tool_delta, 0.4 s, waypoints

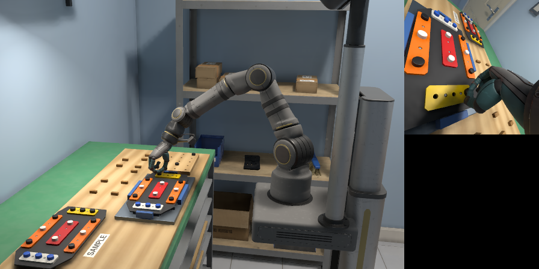R -147 562 1346, -1 100 0, -82 0 -58, 0, tips 14 33 90, 16 43 90, 5 36 62. Base. Camera 608, 0 30 96, 100 -1 0

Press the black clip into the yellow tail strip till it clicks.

R501500513500500500501t500503501i500500501m500500500 B500500500
